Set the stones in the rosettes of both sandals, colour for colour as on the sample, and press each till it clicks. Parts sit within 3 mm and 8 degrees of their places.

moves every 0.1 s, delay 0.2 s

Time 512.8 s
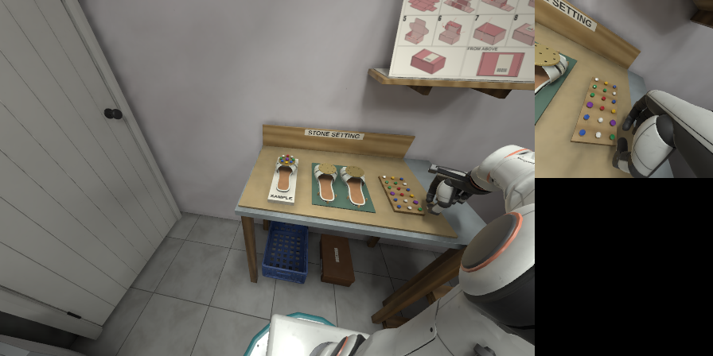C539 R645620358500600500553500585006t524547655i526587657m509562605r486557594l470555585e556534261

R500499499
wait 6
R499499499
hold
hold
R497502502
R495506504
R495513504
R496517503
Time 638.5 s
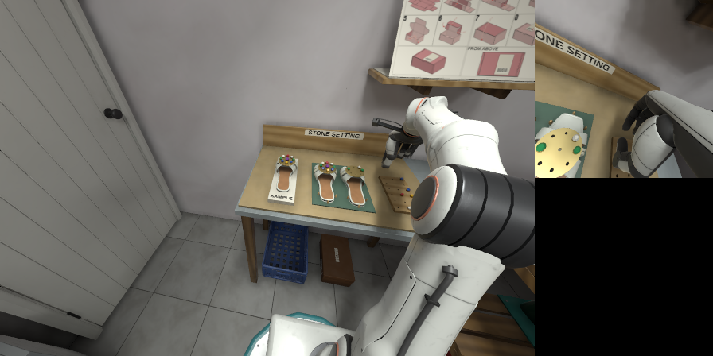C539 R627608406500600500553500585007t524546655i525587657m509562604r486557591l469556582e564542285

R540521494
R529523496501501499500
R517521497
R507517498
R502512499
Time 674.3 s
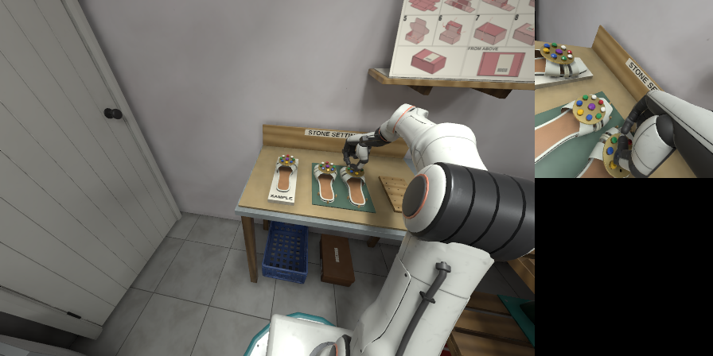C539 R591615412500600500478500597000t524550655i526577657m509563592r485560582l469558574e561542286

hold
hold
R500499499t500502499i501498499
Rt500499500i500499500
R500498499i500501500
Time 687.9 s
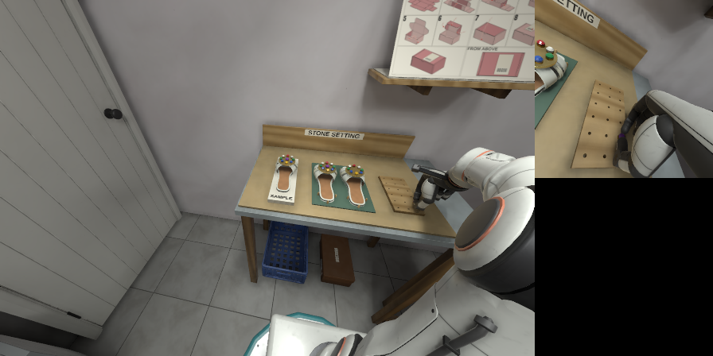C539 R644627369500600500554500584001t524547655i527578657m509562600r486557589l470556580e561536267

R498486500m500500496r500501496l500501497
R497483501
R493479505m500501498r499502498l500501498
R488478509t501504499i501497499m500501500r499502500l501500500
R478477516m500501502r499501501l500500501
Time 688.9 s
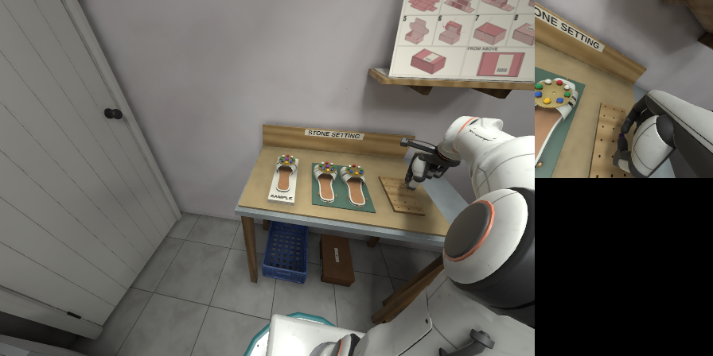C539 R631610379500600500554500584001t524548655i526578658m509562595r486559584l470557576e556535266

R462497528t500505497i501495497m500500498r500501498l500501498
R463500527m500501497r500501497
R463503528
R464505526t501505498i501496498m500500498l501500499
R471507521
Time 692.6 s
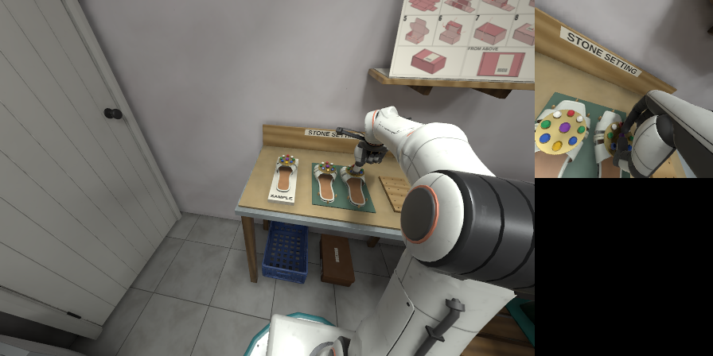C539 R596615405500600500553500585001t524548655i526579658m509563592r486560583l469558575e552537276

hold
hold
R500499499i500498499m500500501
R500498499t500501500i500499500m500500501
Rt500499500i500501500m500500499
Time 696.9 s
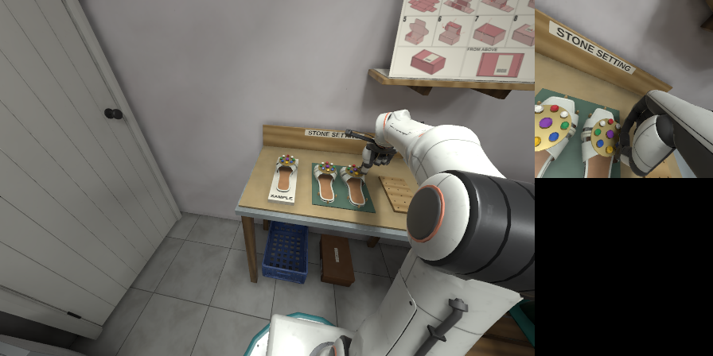C539 R603615404500600502553499585000t524558652i527574654m509562594r486559583l469558576e554537276

R498489510t502511495m500501498r500502498
R495495519
R496503515r499501499
R499506505
R500509498
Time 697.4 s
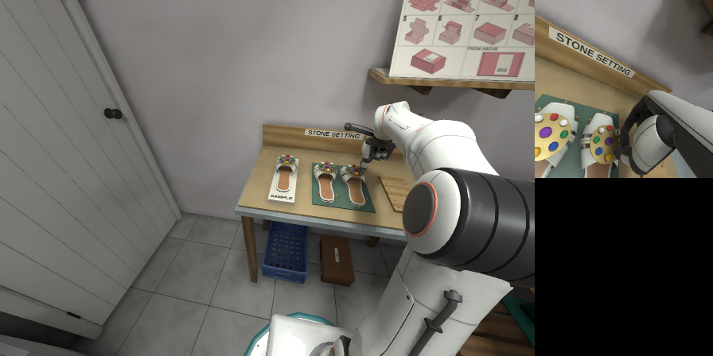C539 R601612407500600500553500585000t524558654i527573656m509564590r486561580l469559573e555538279

R500513497
R500516497i502490495m500501498r500501499l501501499
R500520496
R500521496m500500499l501500499
R500518496
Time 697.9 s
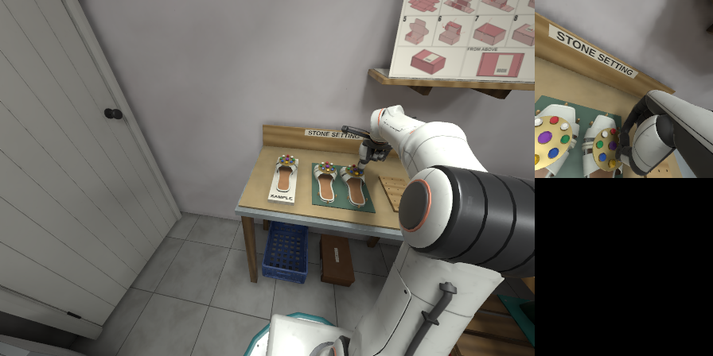C539 R601614409500600501553499585000t524558653i527573655m509564589r485561579l468559573e555538280

R500512497m500500501
R500504497
R500496497
R499489498l500500501
R491489505
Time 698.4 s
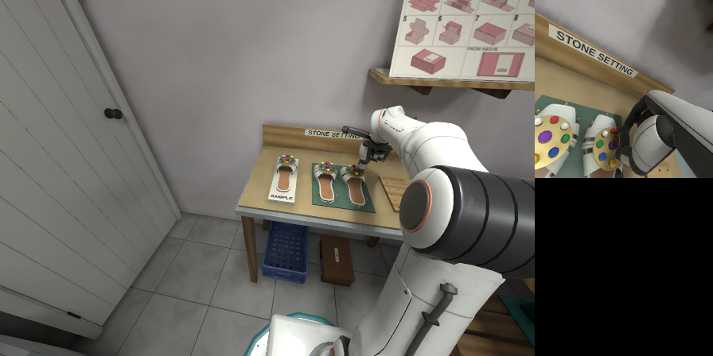C539 R601615409500600501553499585000t524558653i527573655m509564588r486561579l469560572e555538280

R484494511
R487503509l501500500
R496506503
R500510498
R501513497
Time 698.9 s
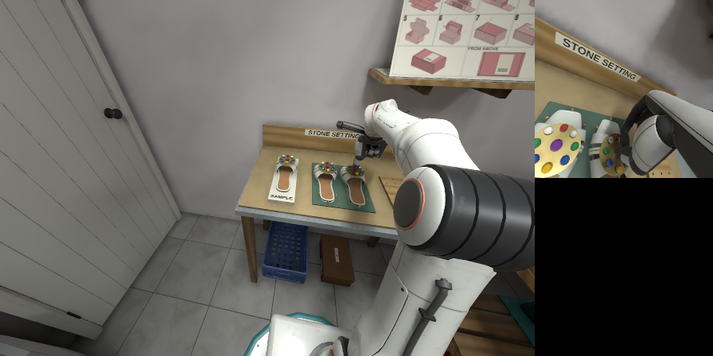C539 R597612412500600500553500585000t524558654i527573656m509564589r486561579l468560572e554539282

R501516496m500500499l500500499
R500520496
R500520496l501500500
R500518497m500500501
R501512497
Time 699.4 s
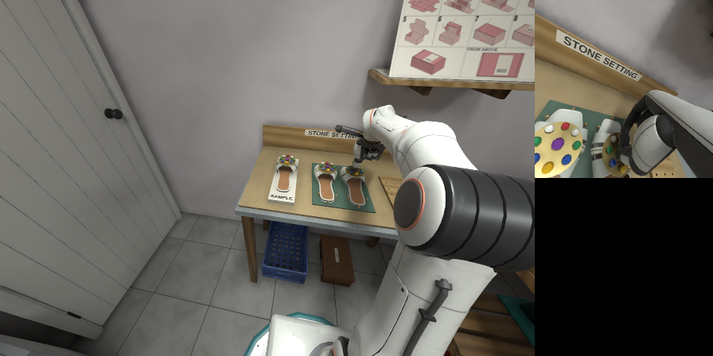C539 R597615412501600502553498585000t524558653i527573654m509564588r486561579l468560571e554539282

R501504497
R500496497
R500489497
R500489498
hold
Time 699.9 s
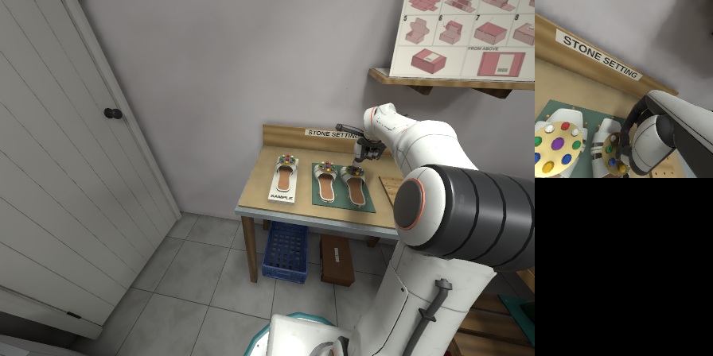C539 R597614411500600500553500585000t524558654i527573656m509564589r486562579l469560572e554539282

hold
hold
R490499498
R481500498
R485502498t502507497i501494497m500501497r500501498l500501498
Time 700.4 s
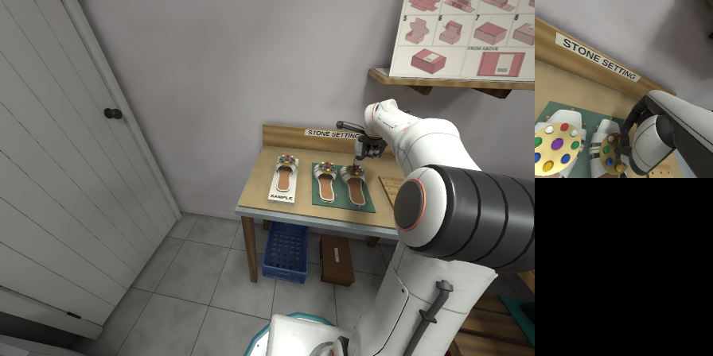C539 R596612411500600500553500585000t524558654i527573656m509564589r486562579l469560572e554538281

R496506498t501502499i500499499m500501496r500501497
R500511498t501500499i500501500m500499500r500500501l500500501
R501514498m500498505r500498504l501498504
R500516497t501502499i501498500m500498508r500497507l502497506
R500520496t501507498i501493498m500499506
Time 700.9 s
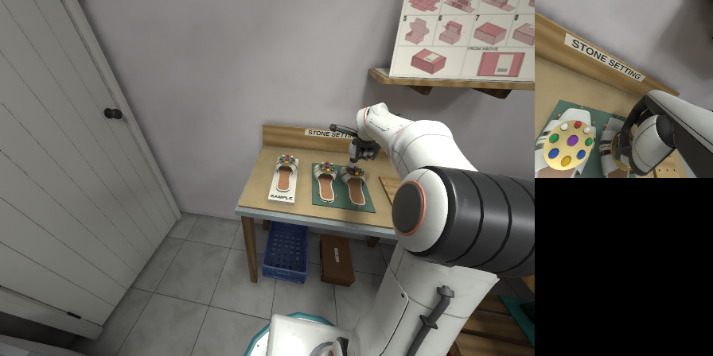C539 R592614410500600501553499585000t524557653i527574655m509564587r486562578l468560571e552538280

R500520496t502511496i502490496m500500502r500500501l501500501
R499518497m500501498r500501498l500501498
R500511497i501490497m500501497r500501497
R499503498m500501497r500501497l500501498
R500495498t502511497
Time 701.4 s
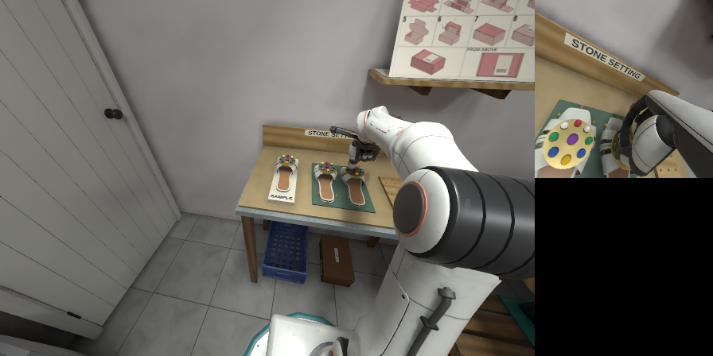C539 R592615411500600502553498585000t525558652i529574653m509563592r486560582l469558574e552538280

R499489496t502511496i501490496
R494489491m500500499l501500499
R490494486
R493502489
R497506495r499501499
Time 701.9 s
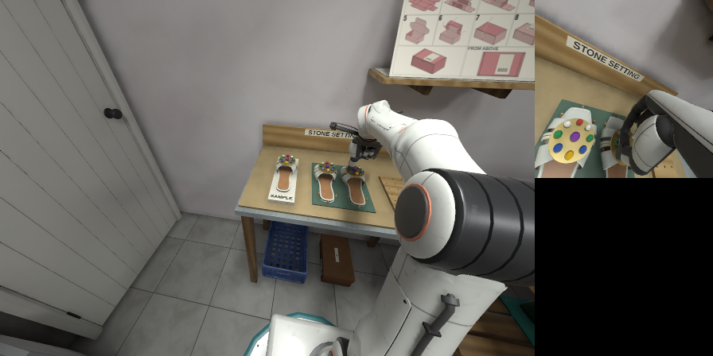C539 R590612408500600500553500585000t524558654i527573655m509564589r486561580l469559572e552537278

R500511498
R501514498
R501516497
R500520497
R500521497
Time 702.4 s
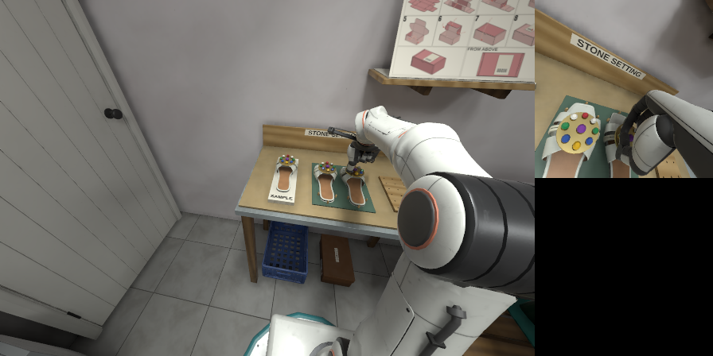C539 R589615406500600501553499585000t524558653i527573655m509564589r485561579l469559572e551536275

R501519497
R501512497
R501504497
R501496498
R501489496
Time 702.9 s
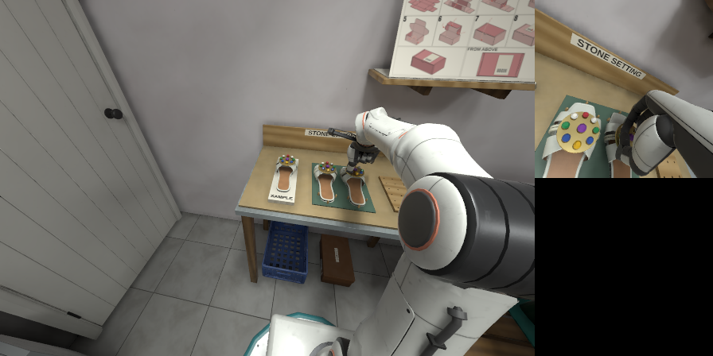C539 R589615406500600501553499585000t524558653i528573654m509564589r485561579l469559572e551536275

R502489490
R504494484
R503502487
R501506495
R500511499
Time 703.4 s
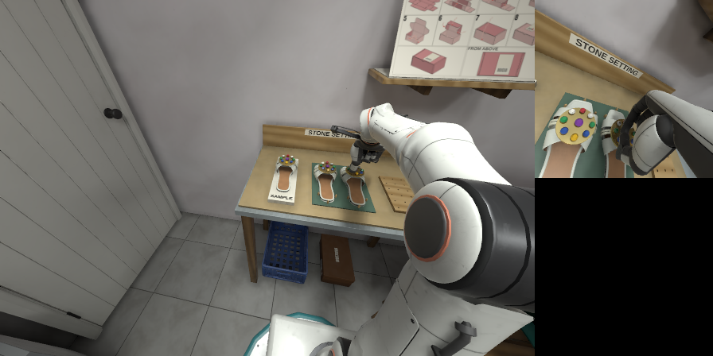C539 R590612401500600500553500585000t524558654i527573655m509564589r485561579l469559572e550535271

R500514498
R500516497
R500520497
R500520497
R500518497
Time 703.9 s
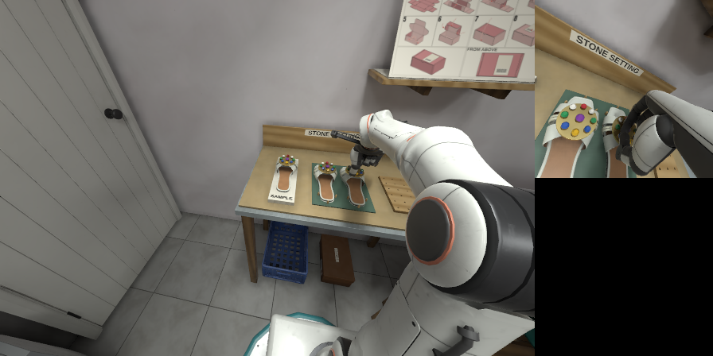C539 R590615401500600502553498585000t524558653i528573654m509564589r485561579l469559572e550535271

R500512497
R500504497
R500496498
R500489498
R500489499
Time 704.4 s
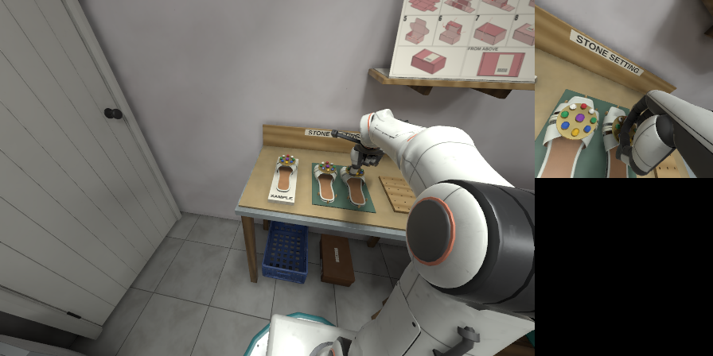C539 R590615401500600501553499585000t524559653i527574654m509564589r485561579l469559572e550535270

hold
hold
hold
R509499495
R516500491
R512502492t502509496i501492496m500501498r500501498l500501499
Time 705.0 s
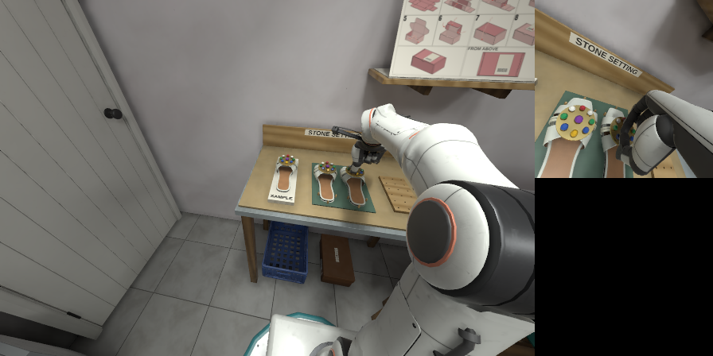C539 R590612400500600500553500585000t524558654i527573655m509564589r485561579l469559572e550535270

R504506497t501504498i500496499m500501496r500501497l499501498
R500511499t501499499i500500501m500501498r500501498
R500515498t501499499i500501500m500499503r500499502l501499502
R500517496t501502499i500499500m500498507r500498506l502498505
R500520496t502507498i501494498m500498507r500498506l502498505
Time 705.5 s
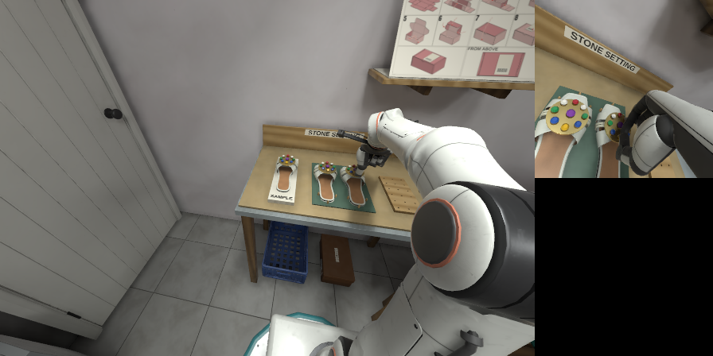C539 R594614398500600500553499585000t523557654i527573656m509565586r486562577l467560570e551535269

R500520497t502511497i502490497m500499503r500499502l501499502
R500518496m500500499r500500498l501501499
R500511497t502511497m500501497r500501497l500501498
R499504497m500501497
R499496498t501511497i499490497m500501498
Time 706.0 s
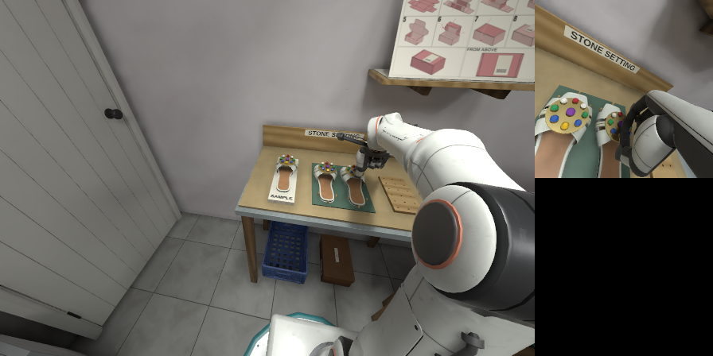C539 R595615398501600502553498585000t524558652i529573653m509563593r486560582l469558575e551535269

R501489499r500501499l501500499
R510489502t502511495m500500499
R518494505
R514503504t503512494i502490494r499500499
R505506501
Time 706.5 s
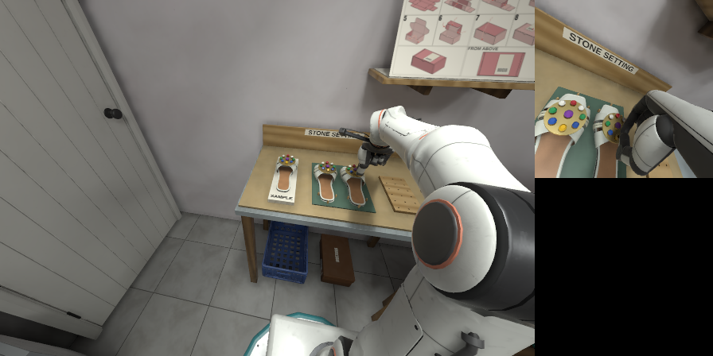C539 R596612398500600500553500585000t523558654i527573656m509564589r486561580l469559572e551535269

R500510498
R500514498
R500516497
R500520496
R499520497t503511496i502490496
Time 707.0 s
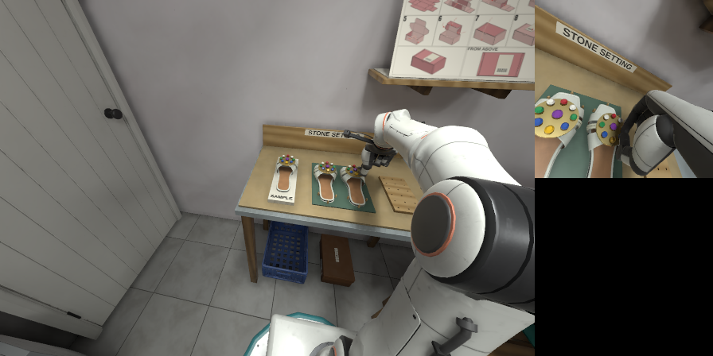C539 R600614399500600501553499585000t523558653i527573655m509564589r485561579l469559572e552535272

R499518497
R500512497
R499504498
R499496498
R498489500
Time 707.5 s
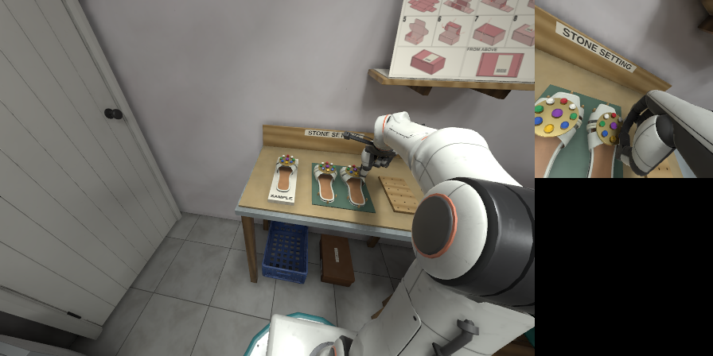C539 R600615399500600502553498585000t524558652i528573654m509564589r485561579l469559572e552535272

R492489511
R486494521
R489503516
R496507505
R500510498
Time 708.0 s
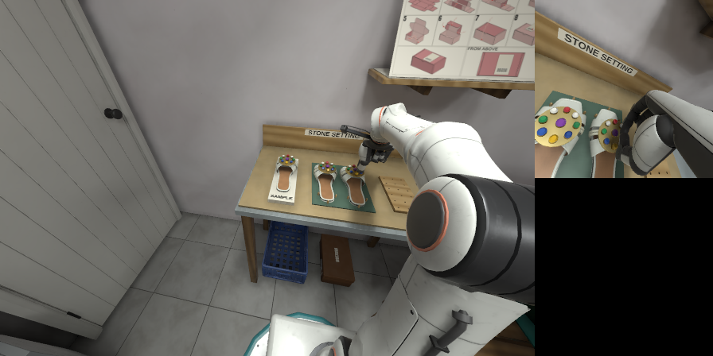C539 R596612403500600500553500585000t524558654i528573656m509564589r485561579l469559572e552536275

R500513497
R500516497
R501521496
R500521496
R500518497
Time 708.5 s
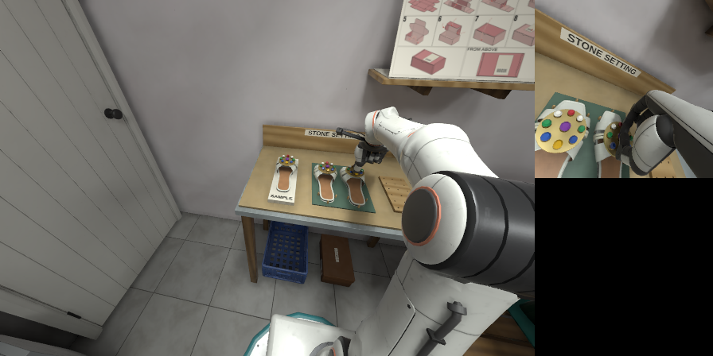C539 R596615405501600501553498585000t524558653i528573655m509564589r485561579l469559572e552536276

R500512497
R500504497
R500496497
R501490497
R501489498
